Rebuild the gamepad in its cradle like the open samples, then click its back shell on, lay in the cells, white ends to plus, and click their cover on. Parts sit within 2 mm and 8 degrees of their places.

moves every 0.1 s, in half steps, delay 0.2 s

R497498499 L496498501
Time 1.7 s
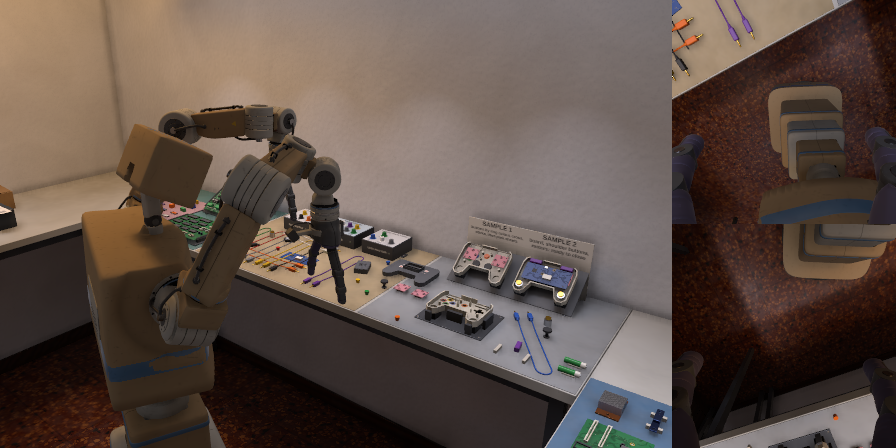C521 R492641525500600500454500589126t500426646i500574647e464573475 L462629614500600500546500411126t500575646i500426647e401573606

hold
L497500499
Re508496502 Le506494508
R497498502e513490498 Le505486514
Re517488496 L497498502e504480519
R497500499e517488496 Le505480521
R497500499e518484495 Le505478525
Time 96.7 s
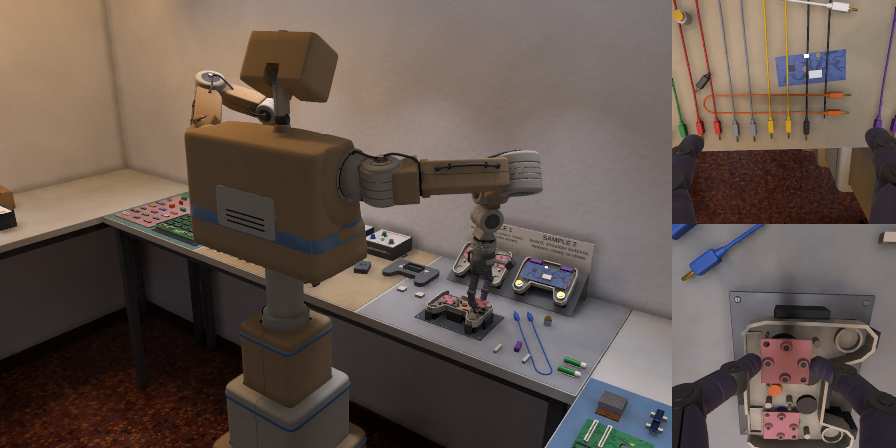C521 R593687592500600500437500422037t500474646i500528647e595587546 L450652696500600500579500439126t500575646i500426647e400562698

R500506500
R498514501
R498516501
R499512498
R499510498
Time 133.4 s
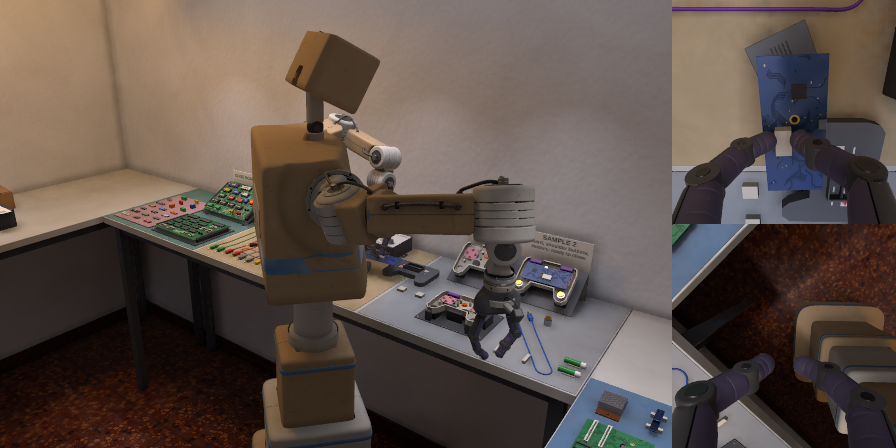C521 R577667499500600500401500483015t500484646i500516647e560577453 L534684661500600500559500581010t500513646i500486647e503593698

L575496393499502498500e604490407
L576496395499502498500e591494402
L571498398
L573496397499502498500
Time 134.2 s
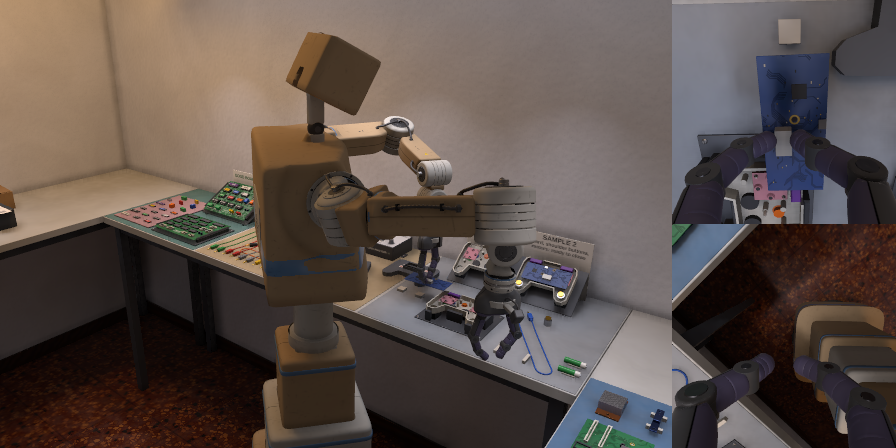C521 R577667499500600500401500483015t500484646i500516647e560577453 L565684619500600500561500579010t500513646i500486647e542590660

L555502424
L541502446
L529504461501502497500
L515502480
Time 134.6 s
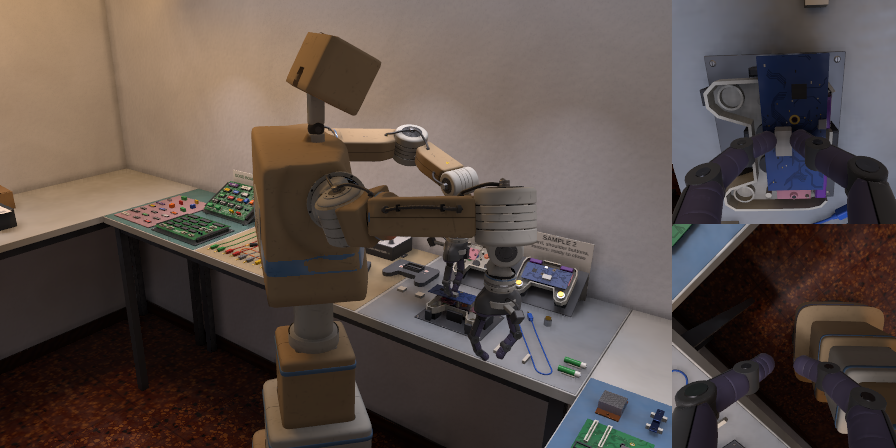C521 R577668499500600500401500483015t500484646i500516647e560577453 L578684600499600500562500579010t500513646i500486647e548592638

hold
L498498501499500498500
hold
L495498503
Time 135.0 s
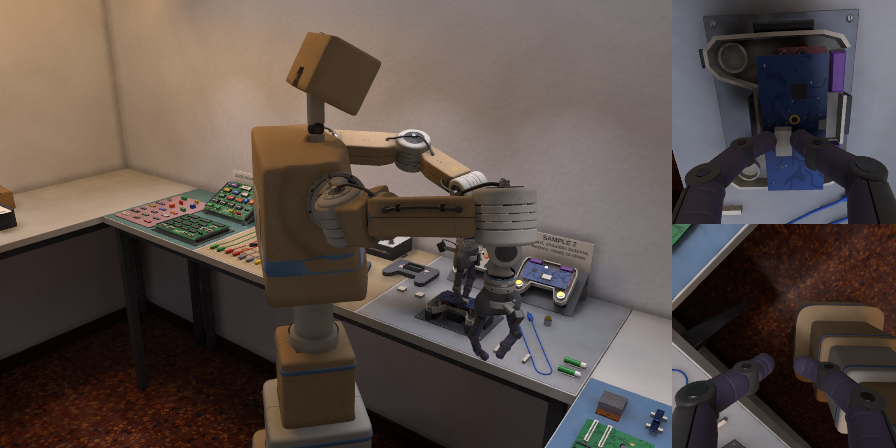C521 R577668499500600500401500483015t500484646i500516647e560577453 L583685594500600500562500578010t500513646i500486647e548593629

L495502506
L491508508
L493510507
L495508503
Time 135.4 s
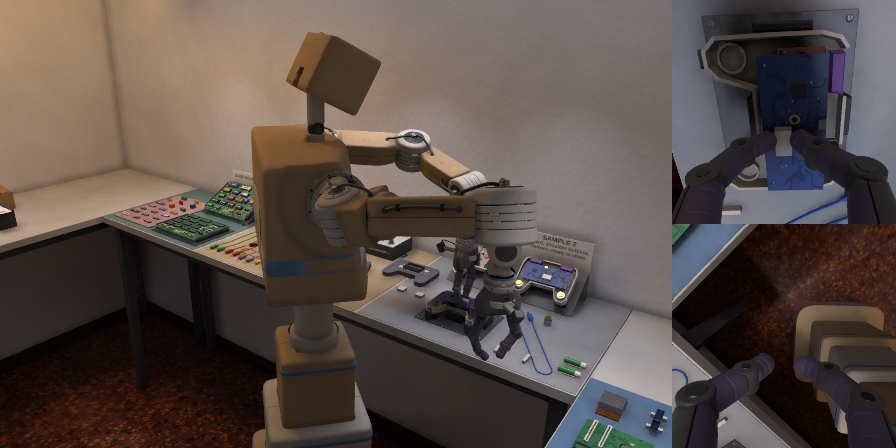C521 R577667499500600500401500483015t500484646i500516647e560577453 L583686594501600500562500578010t500513646i500486647e548594630

L497504502
L497502502
hold
hold
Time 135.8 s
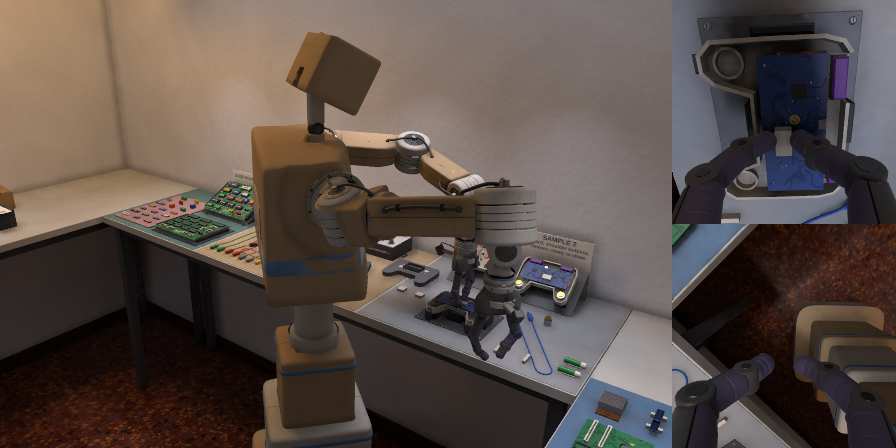C521 R577668499500600500401500483015t500484646i500516647e560577453 L582688595500600500562500578010t500513646i500486647e548595630

L497498502i500506497
hold
hold
hold
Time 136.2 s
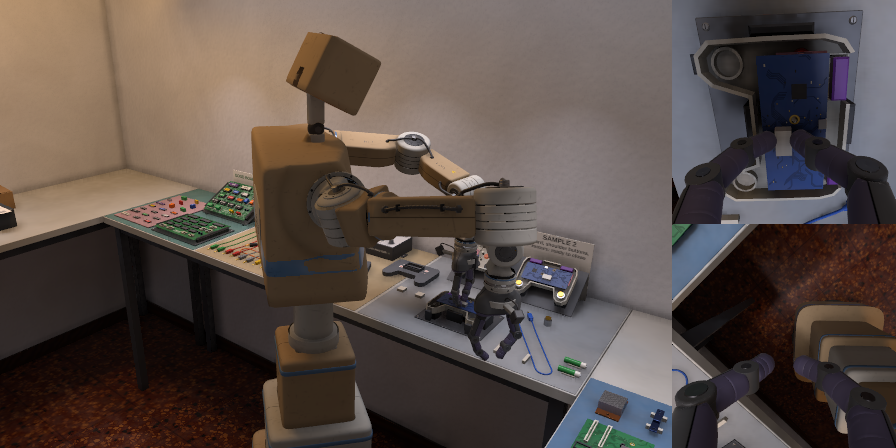C521 R577667499500600500401500483015t500484646i500516647e560577453 L582688595501600500562500578010t500513646i500487647e548595630

L495496503
L493496505
hold
hold
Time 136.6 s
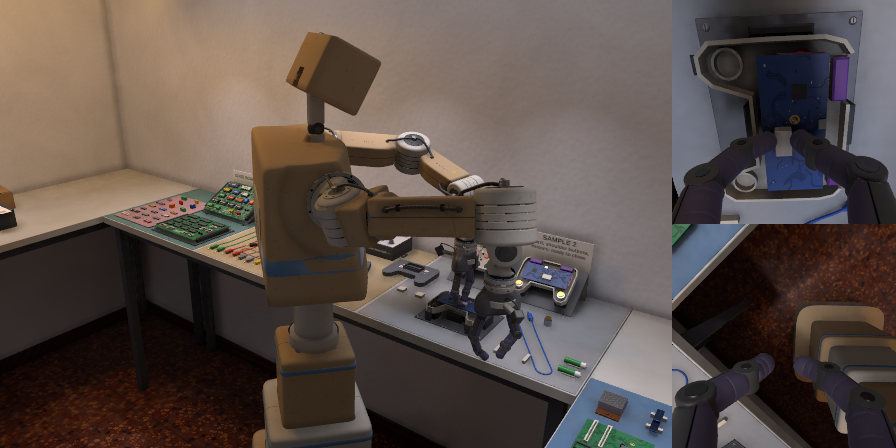C521 R577668499500600500401500483015t500484646i500516647e560577453 L582688595501600500562500578010t500513646i500487646e548595630

L497498502
hold
Lt500498499i500503499
Lt500499500i500501500
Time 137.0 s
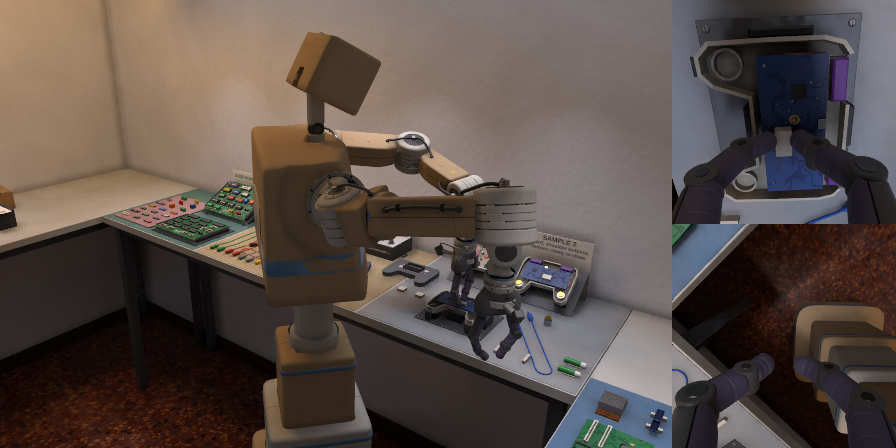C521 R577668499500600500401500483015t500484646i500516647e560577453 L582688595501600500562500578010t500513646i500487646e548595631

Lt500502500i500498500
Lt500503500i500497500
hold
Lt500503500
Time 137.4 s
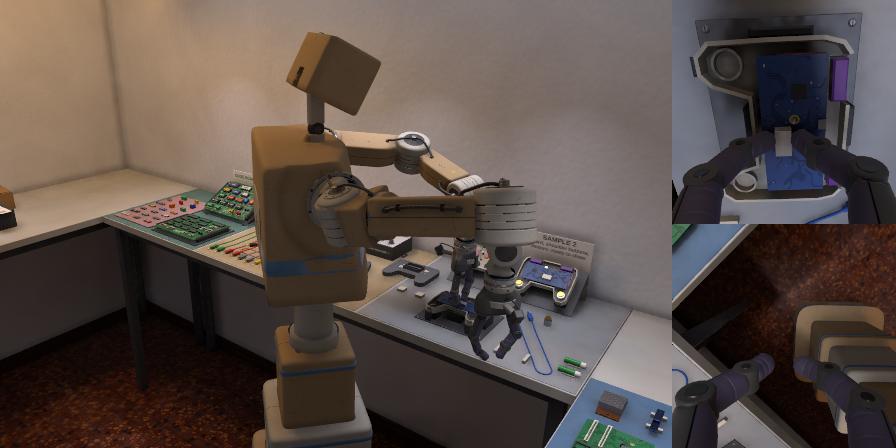C521 R577668499500600500401500483015t500484646i500516647e560577453 L582688595501600500562500578013t500514646i500485646e548595631

hold
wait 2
L497482502t500505500i500495500
L493470507t500506500i500493500
L477468530
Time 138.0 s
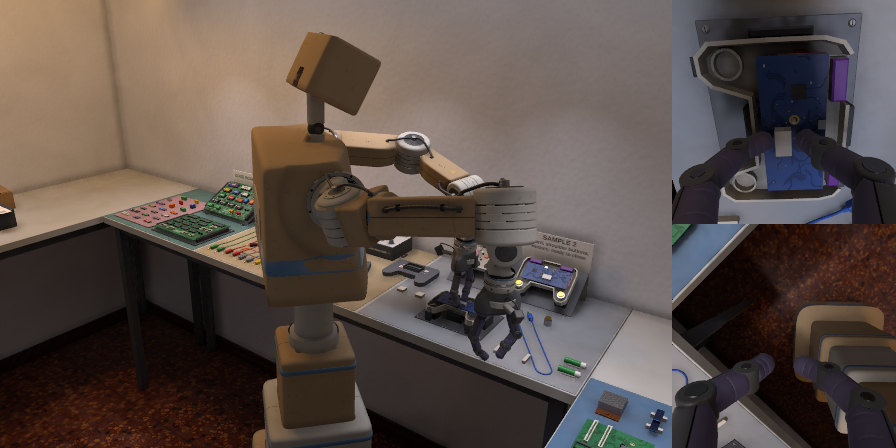C521 R577668499500600500401500483015t500484646i500516647e560577453 L582688596500600500562500578018t500518646i500483646e548595631

L455476558e494478577
L435482586e485466602
L423490601e473466610
L418496607
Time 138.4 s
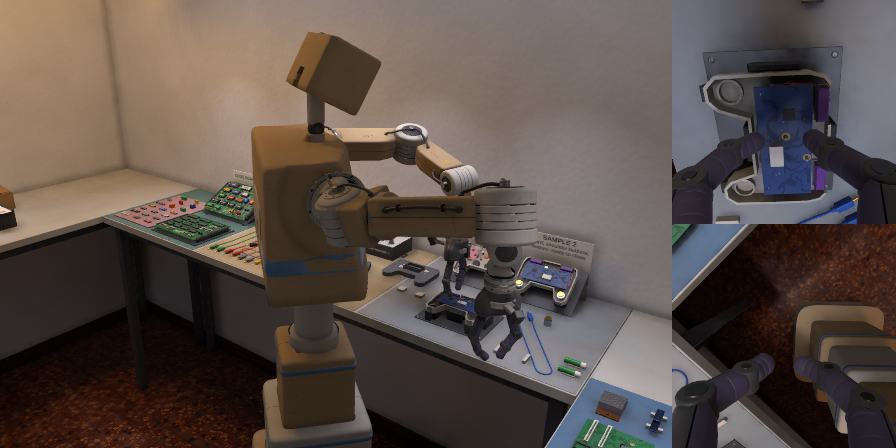C521 R577667499500600500401500483015t500484646i500516647e560577453 L577683603501600500562499578030t500524646i500477646e547591640

L418498607
L418498607
L417498610
L419498606
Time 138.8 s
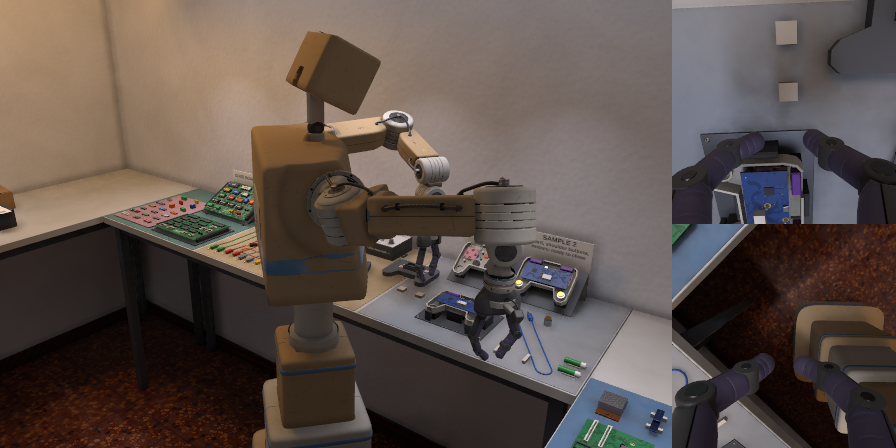C521 R577667499500600500401500483015t500484646i500516647e560577453 L561682625501600500562499578031t500524646i500476646e540587664

L421498605
L419500606
L418498607
L419498606
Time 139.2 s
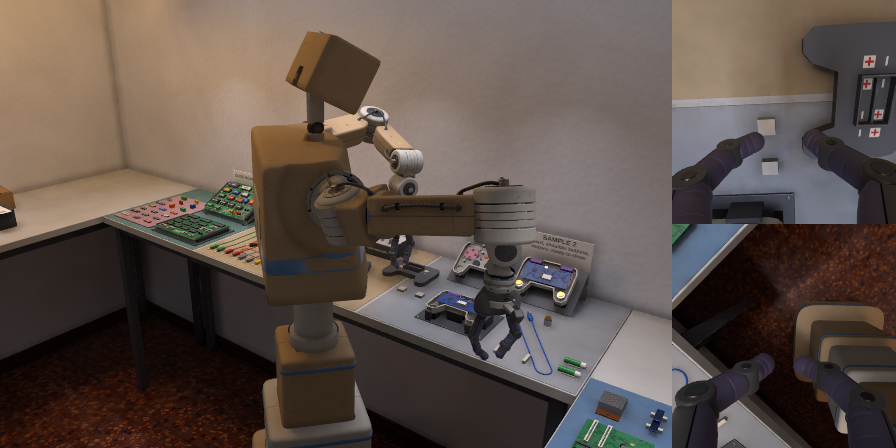C521 R577667499500600500401500483015t500484646i500516647e560577453 L544682647501600500562500578031t500524646i500476646e524587685

L418498604501498502500
L417498602
L413498600
L407498595
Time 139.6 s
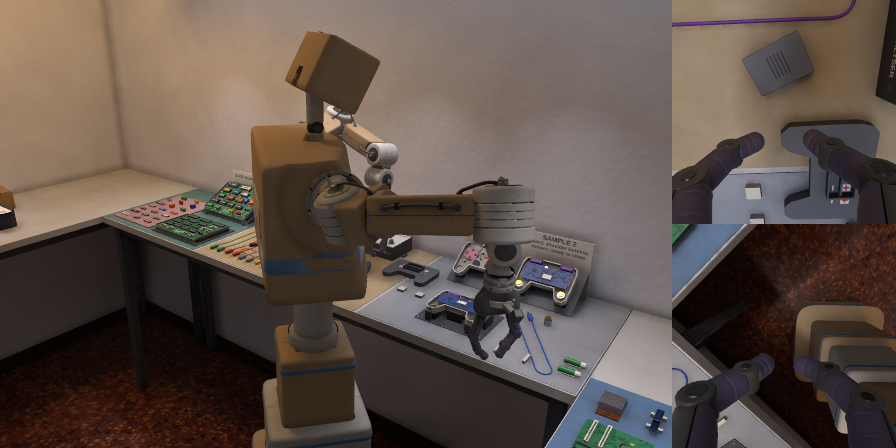C521 R577667499500600500401500483015t500484646i500516647e560577453 L528682668501600499562500578031t500524646i500476646e497588701

L400500588
L397498583
L394498582e376508471
Re501498502 L397498583e397480466
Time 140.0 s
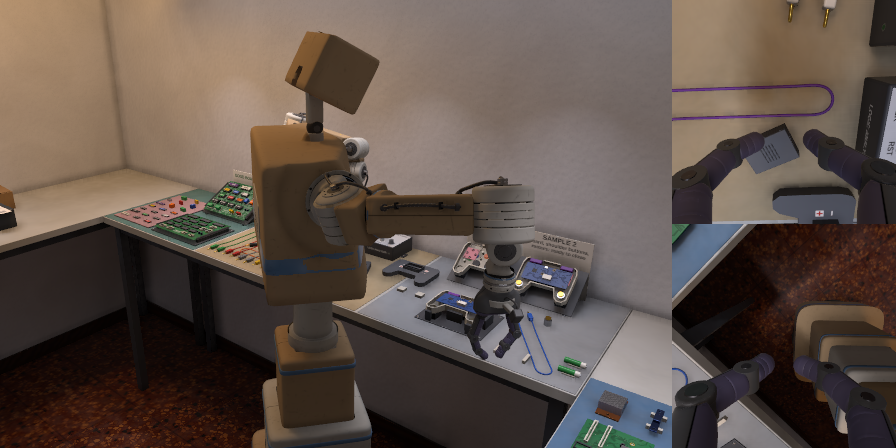C521 R577667499500600500401500483015t500484646i500516647e560577453 L509682688501600499562500579031t500524646i500476646e466593704

Re500500500 L395498584e417458467
L399496583
L398494584
L397496583
